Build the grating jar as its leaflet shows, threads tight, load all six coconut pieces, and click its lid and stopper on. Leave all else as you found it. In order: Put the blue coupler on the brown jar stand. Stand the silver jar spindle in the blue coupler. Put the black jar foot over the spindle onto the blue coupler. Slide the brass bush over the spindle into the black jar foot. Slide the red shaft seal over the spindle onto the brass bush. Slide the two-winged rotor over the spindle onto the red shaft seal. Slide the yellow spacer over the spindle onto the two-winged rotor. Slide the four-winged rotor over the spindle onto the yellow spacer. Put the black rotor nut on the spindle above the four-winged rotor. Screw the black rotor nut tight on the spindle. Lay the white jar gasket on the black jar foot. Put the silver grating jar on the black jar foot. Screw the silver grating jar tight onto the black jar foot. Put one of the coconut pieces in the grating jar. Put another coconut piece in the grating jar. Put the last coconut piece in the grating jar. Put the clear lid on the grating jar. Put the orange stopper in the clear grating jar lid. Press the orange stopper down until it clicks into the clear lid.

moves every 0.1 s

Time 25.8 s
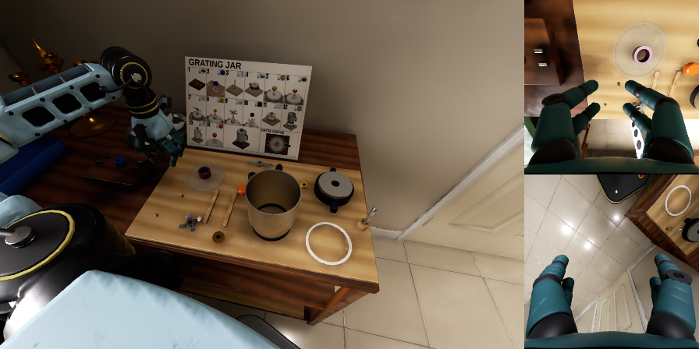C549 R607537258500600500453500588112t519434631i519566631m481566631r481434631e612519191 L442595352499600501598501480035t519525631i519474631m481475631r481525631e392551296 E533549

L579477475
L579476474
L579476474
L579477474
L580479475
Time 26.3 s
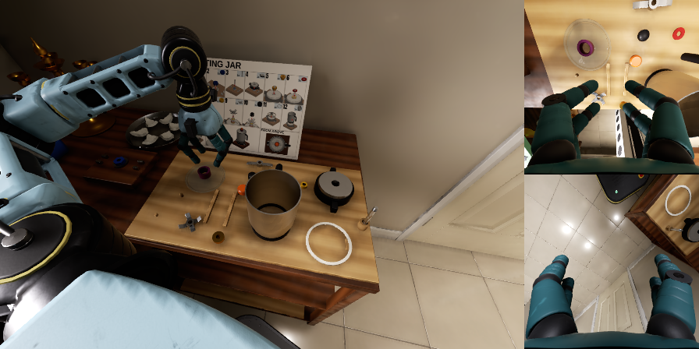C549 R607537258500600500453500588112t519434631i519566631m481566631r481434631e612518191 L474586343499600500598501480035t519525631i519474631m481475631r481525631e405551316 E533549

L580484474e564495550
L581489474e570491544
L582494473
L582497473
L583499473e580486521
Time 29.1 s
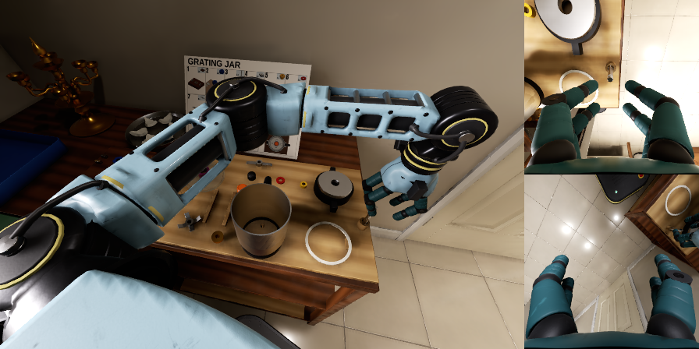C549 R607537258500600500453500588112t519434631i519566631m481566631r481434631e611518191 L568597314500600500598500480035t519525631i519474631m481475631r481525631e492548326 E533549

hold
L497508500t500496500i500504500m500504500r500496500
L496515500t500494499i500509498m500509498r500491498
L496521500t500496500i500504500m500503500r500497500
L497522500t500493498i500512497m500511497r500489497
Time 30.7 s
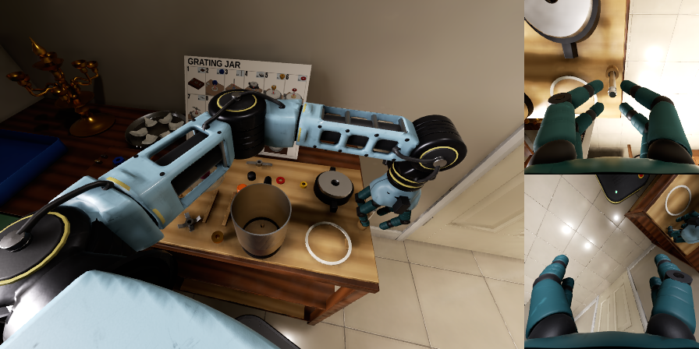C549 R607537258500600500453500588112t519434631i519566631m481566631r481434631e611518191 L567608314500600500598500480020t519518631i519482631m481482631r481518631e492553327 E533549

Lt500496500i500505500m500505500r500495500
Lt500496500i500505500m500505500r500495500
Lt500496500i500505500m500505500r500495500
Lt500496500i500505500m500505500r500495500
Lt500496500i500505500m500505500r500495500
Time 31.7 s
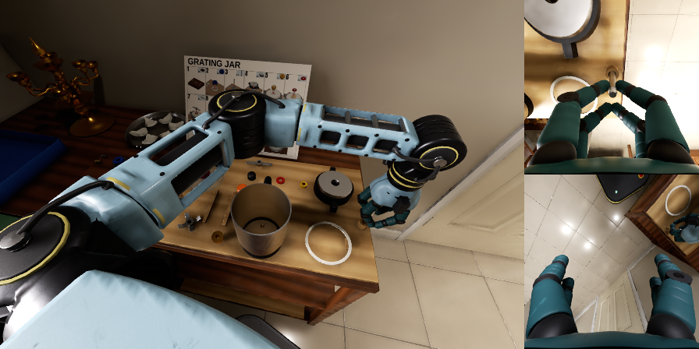C549 R607537258500600500453500588112t519434631i519566631m481566631r481434631e611518191 L567608314500600500598500480005t519511631i519491631m481494630r481506630e492553327 E533549

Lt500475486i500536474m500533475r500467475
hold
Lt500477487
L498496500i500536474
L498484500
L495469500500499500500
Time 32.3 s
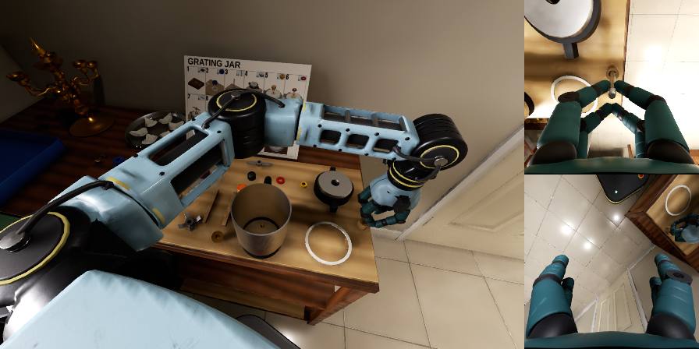C549 R607537258500600500453500588112t519434631i519566631m481566631r481434631e611518191 L567607314500600500598500480003t519510630i519491631m481495630r481505630e491552327 E533549

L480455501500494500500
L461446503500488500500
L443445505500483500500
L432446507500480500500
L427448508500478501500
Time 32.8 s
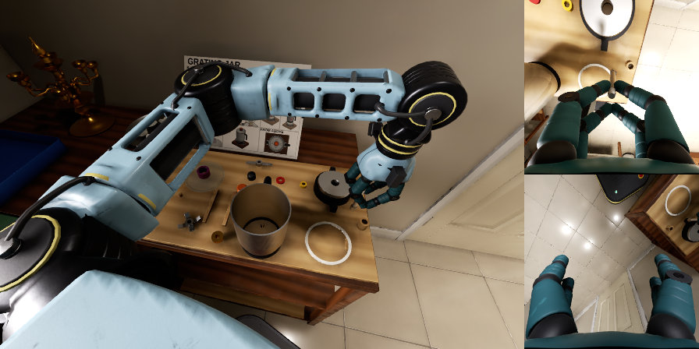C549 R607537258500600500452500588112t519434631i519566631m481566631r481434631e611518191 L555590315501600500600499493003t519510630i519491631m481495630r481505630e478544333 E533549

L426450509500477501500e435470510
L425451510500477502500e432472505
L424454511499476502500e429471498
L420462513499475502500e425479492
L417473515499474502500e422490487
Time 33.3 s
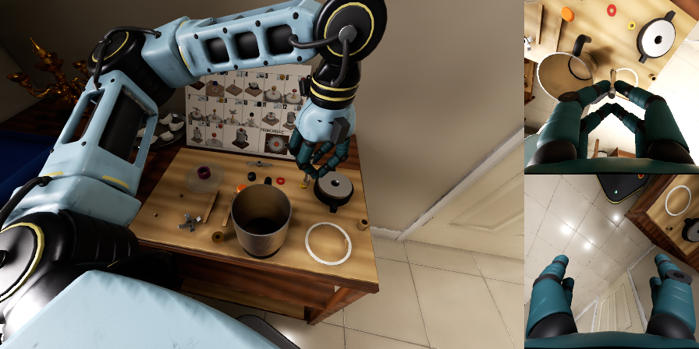C549 R607537258500600500453500588112t519434631i519566631m481566631r481434631e611519191 L523569320501600501596498529003t519510630i519491631m481495630r481505630e450534335 E533549

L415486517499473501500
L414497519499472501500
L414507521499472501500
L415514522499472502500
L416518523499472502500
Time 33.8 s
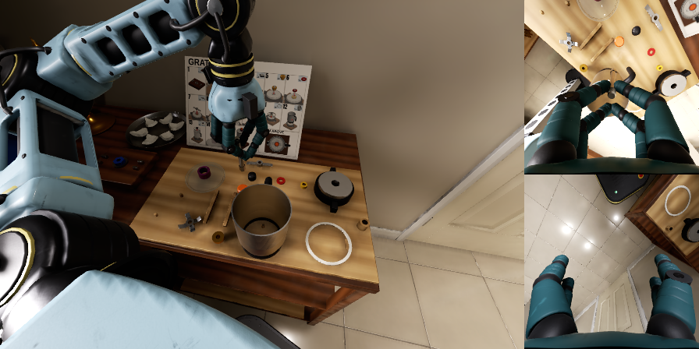C549 R607537258500600500452500588112t519434631i519566631m481566631r481434631e612518191 L493567328502600500581498559003t519510630i519491631m481495630r481505630e417540325 E533549

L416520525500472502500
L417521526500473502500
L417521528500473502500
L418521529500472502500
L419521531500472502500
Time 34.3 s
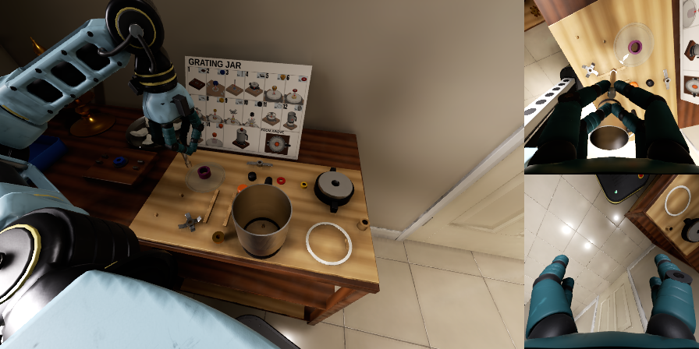C549 R607537258500600500452500588112t519434631i519566631m481566631r481434631e612518191 L457576340502600500550499587002t519510630i519491631m481495630r481505630e396552304 E533549

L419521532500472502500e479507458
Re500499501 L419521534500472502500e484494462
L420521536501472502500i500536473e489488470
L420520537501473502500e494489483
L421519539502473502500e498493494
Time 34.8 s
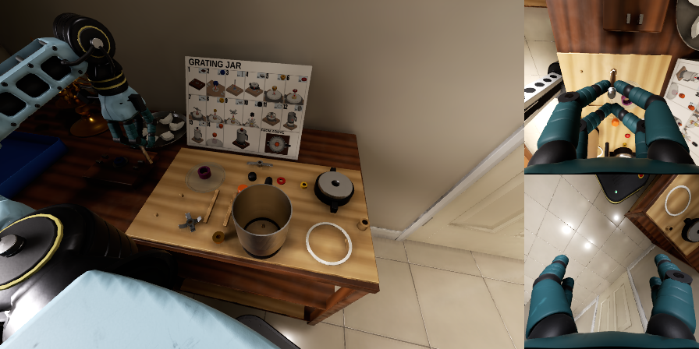C549 R607537258500600500453500588112t519434631i519566631m481566631r481434631e612519191 L425585355502600499513501599002t519510630i519491631m481495630r481505630e390552291 E533549

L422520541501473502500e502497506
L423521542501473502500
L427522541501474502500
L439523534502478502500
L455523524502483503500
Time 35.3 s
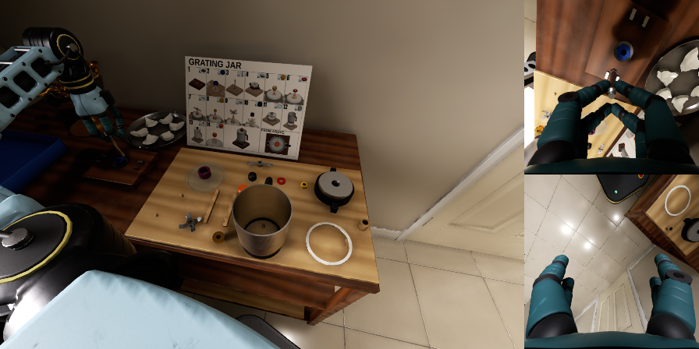C549 R607537258500600500453500588112t519434631i519566631m481566631r481434631e612519191 L396593371502600499478502597002t519510630i519491631m481495630r481505630e392551296 E533549

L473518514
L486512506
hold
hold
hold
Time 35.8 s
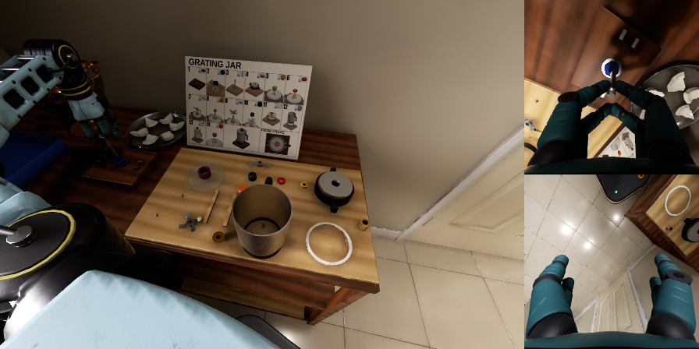C549 R607537258500600500453500588112t519434631i519566631m481566631r481434631e612519191 L389599375500600500469500595002t519510630i519491631m481495630r481505630e393551299 E533549

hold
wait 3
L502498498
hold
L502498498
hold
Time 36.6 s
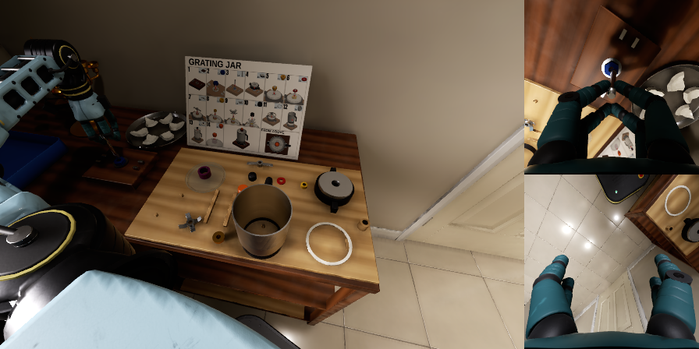C549 R607537258500600500453500588112t519434631i519566631m481566631r481434631e612518191 L389599375500600500469500595002t519510630i519491631m481495630r481505630e393551299 E533549

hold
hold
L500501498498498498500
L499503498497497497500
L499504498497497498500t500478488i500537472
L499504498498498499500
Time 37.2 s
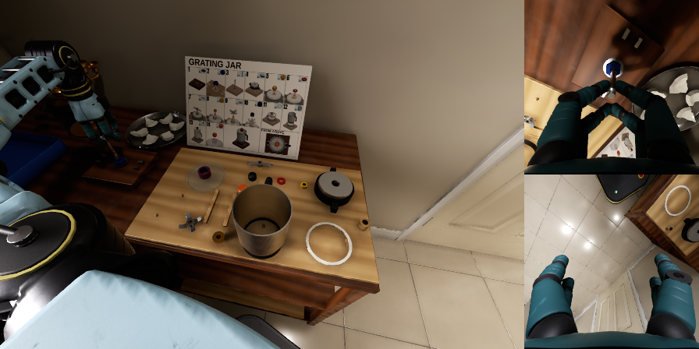C549 R607537258500600500453500588112t519434631i519566631m481566631r481434631e612518191 L389600375502600498467503594002t519510630i519492631m481495630r481505630e394551300 E533549

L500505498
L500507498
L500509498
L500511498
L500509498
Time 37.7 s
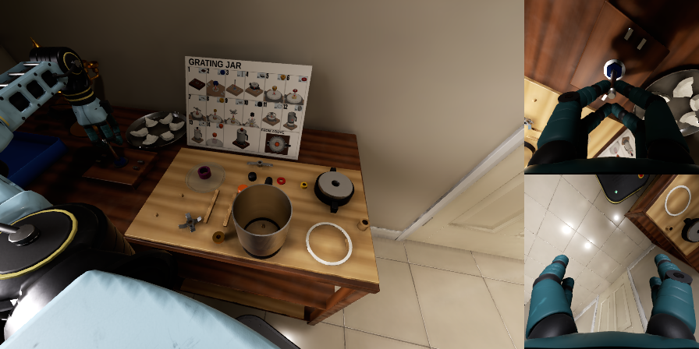C549 R607537258500600500453500588112t519434631i519566631m481566631r481434631e612518191 L389603375502600497466504594002t519510630i519492631m481495630r481505630e394551300 E533549

hold
hold
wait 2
Lt500488495i500521489m500518490r500482490
Lt500500501i500499500m500499500r500499500
Lt500502500i500498500m500498500r500502500
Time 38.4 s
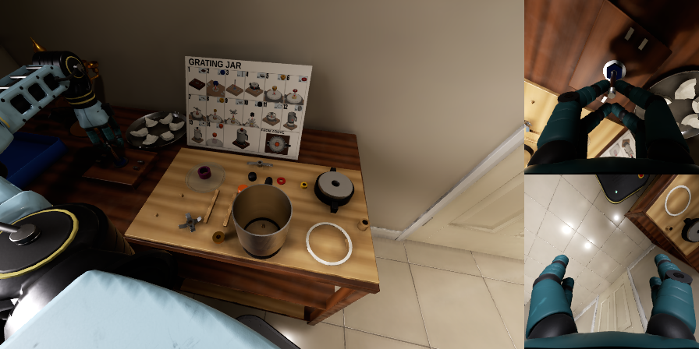C549 R607537258500600500453500588112t519434631i519566631m481566631r481434631e612518191 L389604374502600497466504594006t519511631i519490631m481494630r481506630e394551300 E533549

Lt500504500i500496500m500496500r500504500
hold
hold
Li500497500m500495500r500505500
Lm500495500r500505500
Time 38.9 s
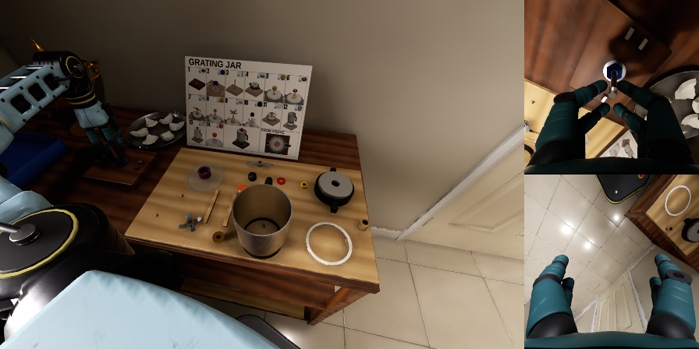C549 R607537258500600500453500588112t519434631i519566631m481566631r481434631e612518191 L389605374502600497466504594013t519515631i519486631m481489630r481511630e394551300 E533549

Lm500495501r500505501
hold
Lm500498501r500502501
hold
Lm500499500
Lr500501500
L500496499t500506501i500494500m500493500r500507500
L501484499t500518501i500482500m500482500r500518500
L504471499500501499500t500529500i500471500m500471500r500529500
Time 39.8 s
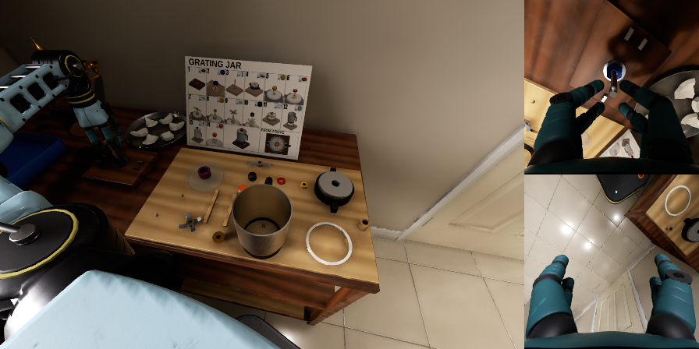C549 R607537258500600500453500588112t519434631i519566631m481566631r481434631e612518191 L389603374502600497466504594026t519521631i519479632m481479631r481521631e394551300 E533549

L523464496500508499500t500536500i500464500m500464500r500536500
L545466492501516500500t500535499i500467500m500468500r500532500
L566475489501524500500i500474499m500474499r500526499e498502498
L579484486501528500500e500503500
L585491485500531499500e504503507
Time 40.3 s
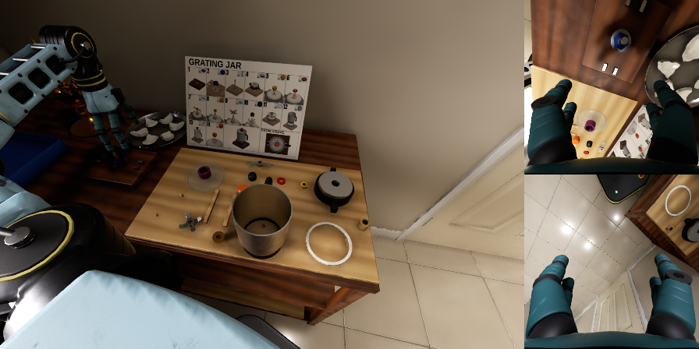C549 R607537258500600500453500588112t519434631i519566631m481566631r481434631e612518191 L407592372501600498488502599112t519565631i519436632m481437632r481563632e393551299 E533549

L588494485500532499500
L588495484500533498500
L589496484500533498500
L589496484500533498500
L590496484500532498500
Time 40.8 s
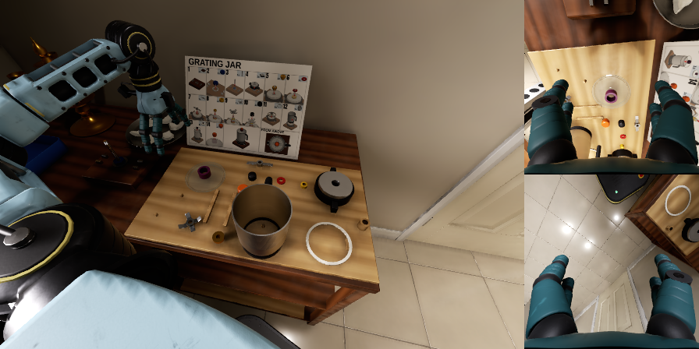C549 R607537258500600500453500588112t519434631i519566631m481566631r481434631e612518191 L442590367501600498532502595112t519566631i519434631m481434631r481566631e398551307 E533549

L590496484501532499500
L589496484501533499500e539500542
Re500498499 L589496484501533499500e545498542
L589496484500533499500e553497542
L589496484500532499500e559498540
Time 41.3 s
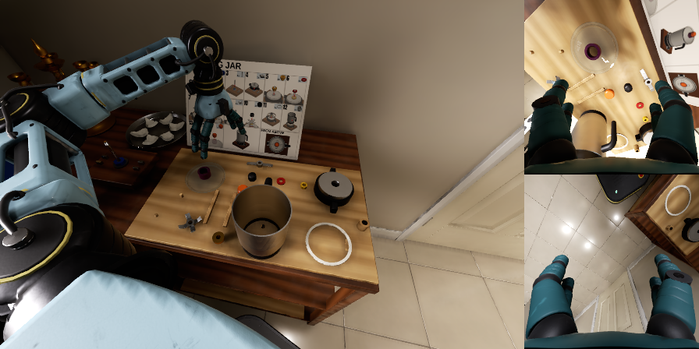C549 R607538258500600500453500588112t519434631i519566631m481566631r481434631e612518190 L477589361500600498570501571112t519566631i519434631m481434631r481566631e414551324 E533549

L589496484501533499500e565496536
L590496484501533498500
L590497484501533498500
L589502484501532499500
L587510484501532499500
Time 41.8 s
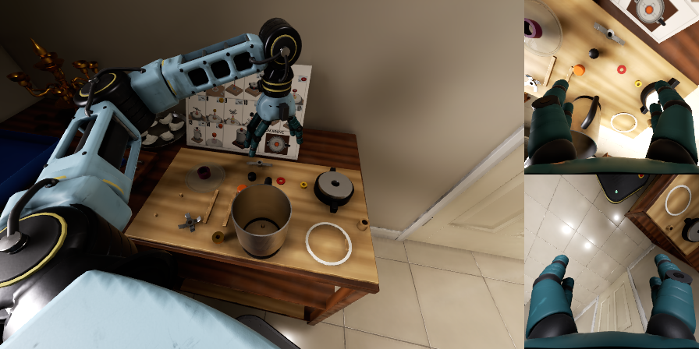C549 R607537258500600500453500588112t519434631i519566631m481566631r481434631e611518190 L513587356500600499594501533112t519566631i519434631m481434631r481566631e441550336 E533549

L583523484501530499500
L579535485501529499500
L575544486501528499500
L571548487501526498500
L556547489501521498500
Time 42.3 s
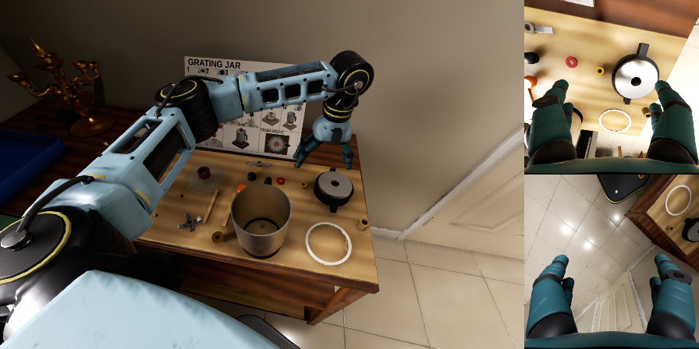C549 R607537258500600500453500588112t519434631i519566631m481566631r481434631e611518190 L545600351499600498600501494112t519566631i519434631m481434631r481566631e471554335 E533549

L539542492502515498500
L521529495
L509517498
hold
hold
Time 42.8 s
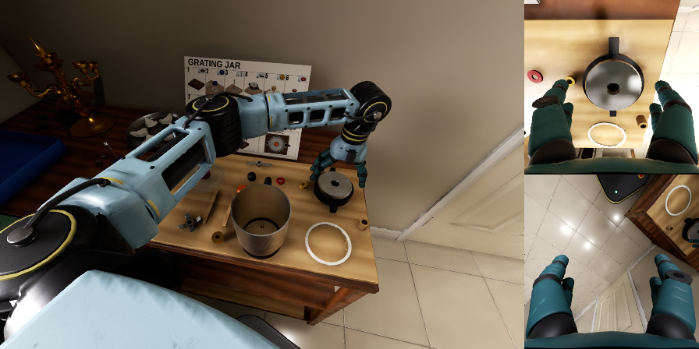C549 R607537258500600500452500588112t519434631i519566631m481566631r481434631e611518190 L555611349500600500598500481112t519566631i519434631m481434631r481566631e480558332 E533549

hold
hold
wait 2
L497500500
hold
hold
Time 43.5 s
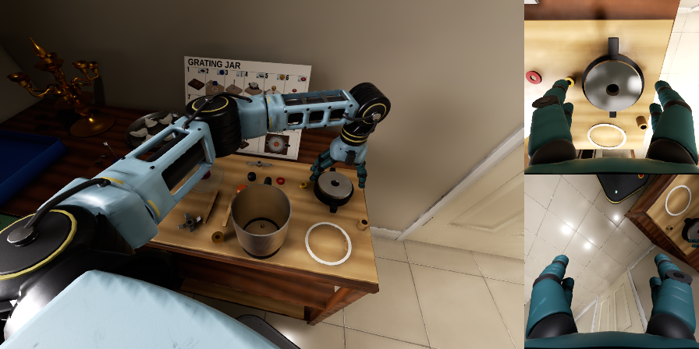C549 R607537258500600500453500588112t519434631i519566631m481566631r481434631e611518190 L555612349500600500598500481112t519566631i519434631m481434631r481566631e480558332 E533549

hold
hold
L500507500
L501515500
L501521499
L500522499
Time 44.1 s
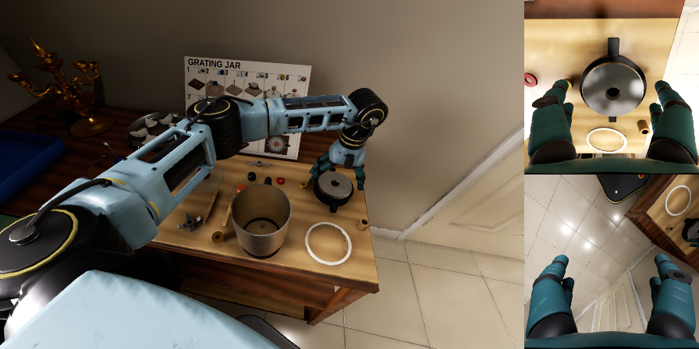C549 R607537258500600500453500588112t519434631i519566631m481566631r481434631e611518190 L555616349500600500598500481112t519566631i519434631m481434631r481566631e480560332 E533549

L499521499
L499519499
L499513499
hold
hold
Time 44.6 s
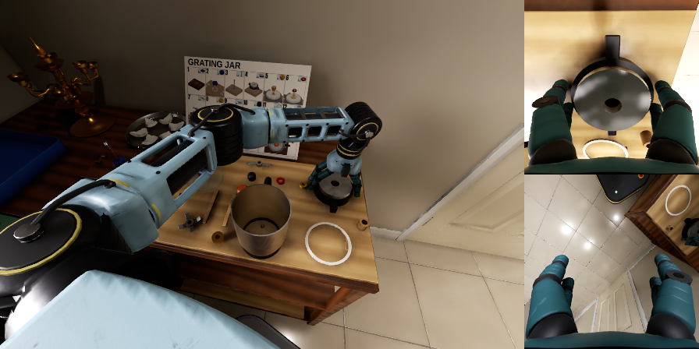C549 R607537258500600500452500588112t519434631i519566631m481566631r481434631e611518190 L555623349500600500598500481112t519566631i519434631m481434631r481566631e481563332 E533549

hold
hold
Lt500494500i500506500m500506500r500494500
Lt500492502i500507502m500507502r500493502
Lt500488503i500518504m500518504r500482504
Lt500479504i500534504m500534504r500465504
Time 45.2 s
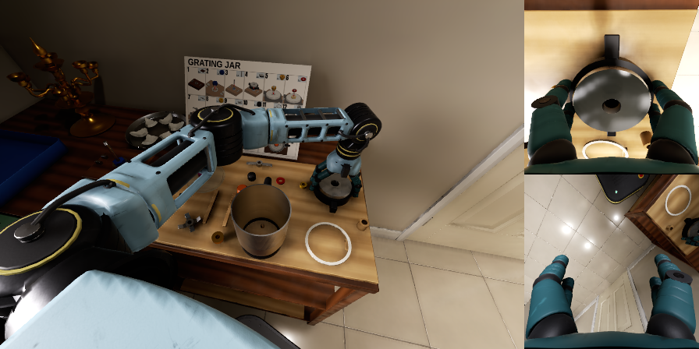C549 R607537258500600500453500588112t519434631i519566631m481566631r481434631e611518190 L555623349500600500598500481105t519560632i519439632m481438632r481562632e480563332 E533549

Lt500470503i500546501m500548501r500452501
Li500545500
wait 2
L493488503500498500500
L484476506500495500500
L465468514500490500500
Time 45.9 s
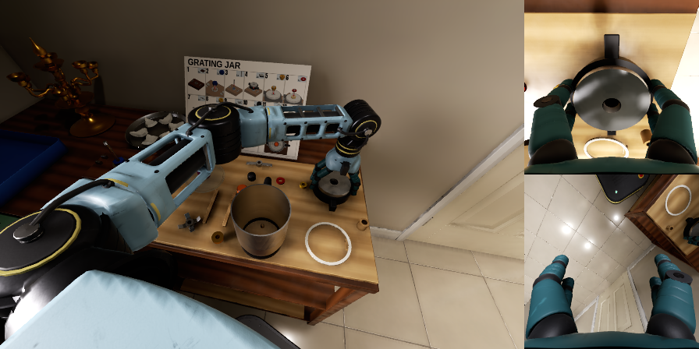C549 R607537258500600500453500588112t519434631i519566631m481566631r481434631e611518190 L554620349500600500598500482099t520557633i519442633m481441633r481559633e479562332 E533549

L445466522500486500500
L430470527499482500500
L422474529499480500500
L419479528499478500500
L418482527500478501500
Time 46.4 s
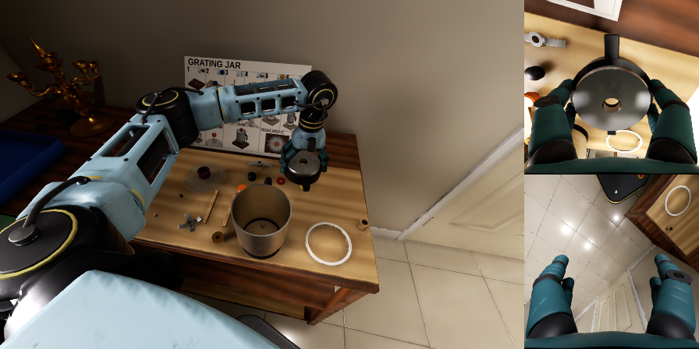C549 R607537258500600500452500588112t519434631i519566631m481566631r481434631e611518190 L529609360501600500600499506099t520557633i519442633m481441633r481559633e455558337 E533549

L417484525500478501500
L416484523500478501500
L415485521499477501500
L414485519499477501500
L414485517499477501500
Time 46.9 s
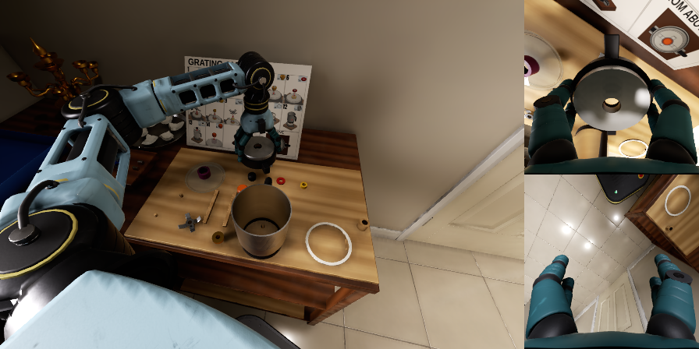C549 R607537258500600500452500588112t519434631i519566631m481566631r481434631e611518190 L499604368501600500594499534099t520557633i519442633m481441633r481559633e428556332 E533549

L414485515500477501500
L414485512500478501500
L414485511500478501500
L413485509500478501500
L413485507500477500500
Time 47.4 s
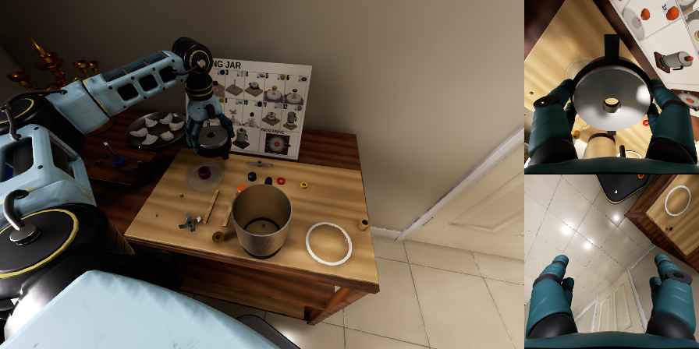C549 R607537258500600500453500588112t519434631i519566631m481566631r481434631e612518190 L461598375500600500577500563099t520557633i519442633m481441633r481559633e409553320 E533549

L413485504500477500500t498473502i501544500m501546500r501454500
L413485502500477501500i501544500m501546500r501454500
L413484500500478501500i501544500m501546500r501454500
L413484499500478501500i501544500m501546500r501454500
L413485497500478501500i501544500m501546500r501454500e484499477
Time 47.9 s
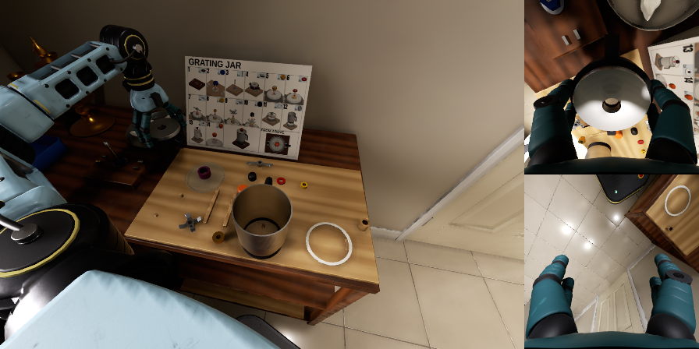C549 R607537258500600500453500588112t519434631i519566631m481566631r481434631e612518190 L426593377501600500554500584099t519557633i519442633m481441633r481559633e398551307 E533549

L413485495500478501500i501544500m501546500r501454500e487502480
L413488492500478501500i502544500m501546500r501454500
L417492491500478501500i502544500m502546500r502454500
L431500490500482501500i502544500m502546500r502454500
L448507492500487501500i502544500m502546500r502454500
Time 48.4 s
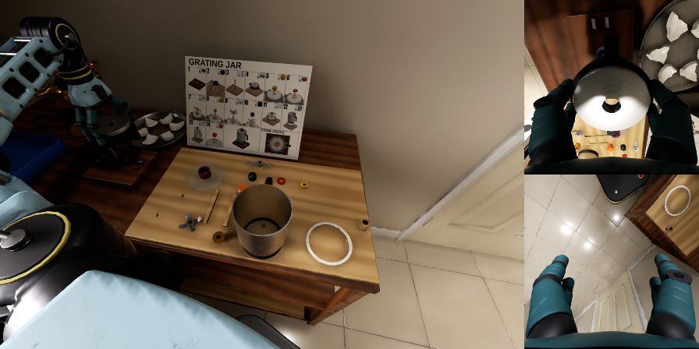C549 R607537258500600500453500588112t519434631i519566631m481566631r481434631e612518190 L393589375501600500527500596099t519557633i519442633m481441633r481559633e394551300 E533549

L469508494500492501500i502544500m502546500r502454500
L484506497i502544500m502546500r502454500
L494503498i502544500m502546500r502454500
Li502544500m502546500r502454500
Li502544500m502546500r502454500
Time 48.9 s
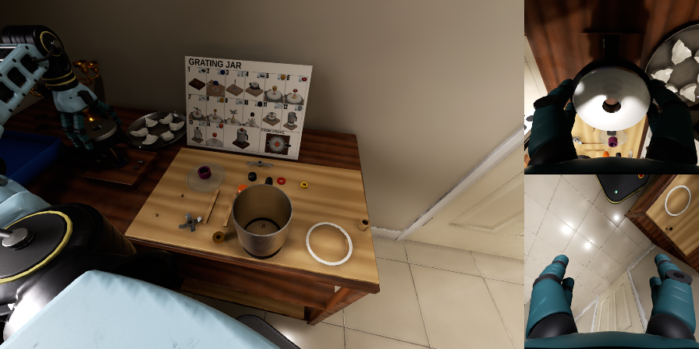C549 R607537258500600500453500588112t519434631i519566631m481566631r481434631e612518190 L385592374500600499520501598099t519557633i519442633m481441633r481559633e394551299 E533549

Li502544500m502546500r502454500
Li502544500m502546500r502454500
Li502544500m502546500r502454500
Li502544500m502546500r502454500
Li502544500m502546500r502454500
L502497498i502544500m502546500r502454500
Li502544500m502546500r502454500
L502497498i502544500m502546500r502454500
Li502544500m502546500r502454500
L501498498i502544500m502546500r502454500
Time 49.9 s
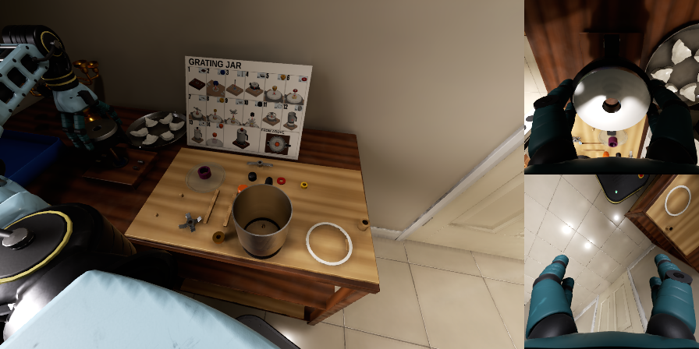C549 R607537258500600500453500588112t519434631i519566631m481566631r481434631e612518190 L385592374500600500520500598099t519557633i519442633m481441633r481559633e394551299 E533549

Li502544500m502546500r502454500
Li502544500m502546500r502454500
Li502544500m502546500r502454500
L499500498501501499500i502544500m502546500r502454500
L498502498i502544500m502546500r502454500
L498505498t498473502i502544500m502546500r502454500
L499509498i502544500m502546500r502454500
L500516498i502544500m502546500r502454500
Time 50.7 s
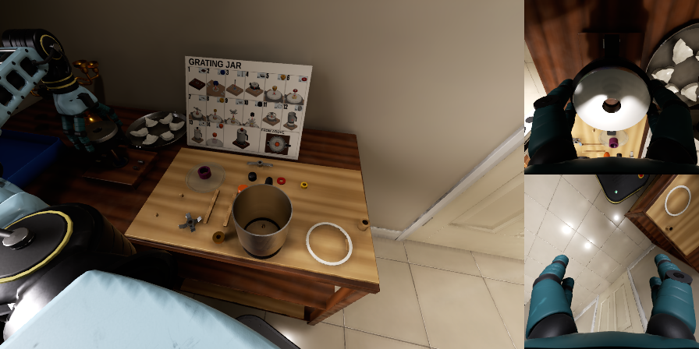C549 R607537258500600500453500588112t519434631i519566631m481566631r481434631e612518190 L385594374501600500521500598099t519557633i519442633m481441633r481559633e393551298 E533549

L500523498i502544500m502546500r502454500
L500530498i502544500m502546500r502454500
L500535498i503544500m502546500r502454500
L500537498i503544500m503546500r503454500
L500536498i503544500m503546500r503454500
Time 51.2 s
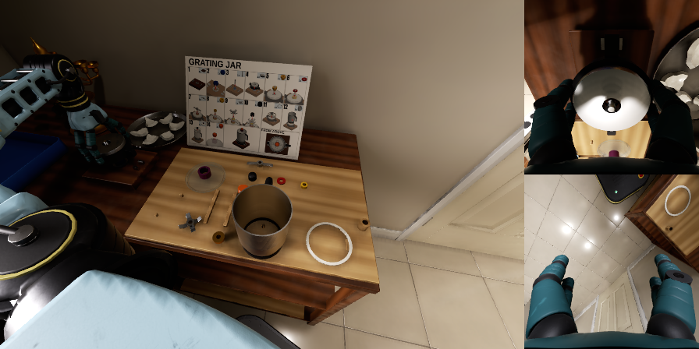C549 R607537258500600500453500588112t519434631i519566631m481566631r481434631e612518190 L385607374501600500521500598099t519557633i519442633m481441633r481559633e393551297 E533549

L500532498i503544500m503546500r503454500
L500524498i503544500m503546500r503454500
L500514498i503544500m503546500r503454500
Li503544500m503546500r503454500
Li503544500m503546500r503454500
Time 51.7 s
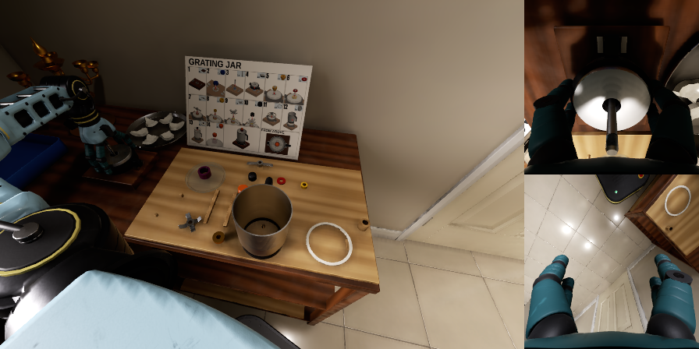C549 R607537258500600500453500588112t519434631i519566631m481566631r481434631e612518190 L385617373501600500521500598099t519557633i519442633m481441633r481559633e393552298 E533549

Li503544500m503546500r503454500
Li503544500m503546500r503454500
Li503544500m503546500r503454500
L500499499500501500500i503544500m503546500r503454500
L500501499500503500500i503544500m503546500r503454500
Li503544500m503546500r503454500
Li503544500m503546500r503454500
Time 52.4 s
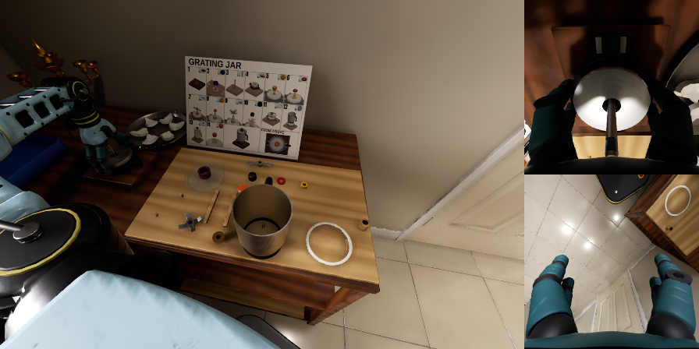C549 R607537258500600500453500588112t519434631i519566631m481566631r481434631e612518190 L385617374501600500522500598099t519557633i519442633m481441633r481559633e393552298 E533549

Li503544500m503546500r503454500
Li503544500m503546500r503454500
Li503544500m503546500r503454500
Li503544500m503546500r503454500
L500500498t499484502i502527502m502528503r502472503
Lt500497501i500504501m500505501r500495501
Lt500502500i500498500m500498500r500502500
hold
